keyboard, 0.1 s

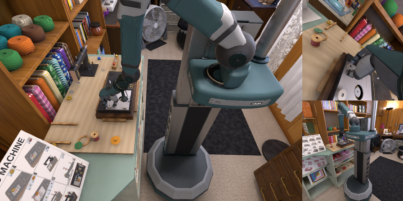R -190 640 528, -2 100 0, -99 -2 17, 12, tips 13 28 124, 17 66 125, 6 45 65. Base. Camera 1606, 2 75 66, 100 -2 0

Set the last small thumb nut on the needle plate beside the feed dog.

> x6 thumb -4 3 0 index 3 -3 0 middle 0 0 2
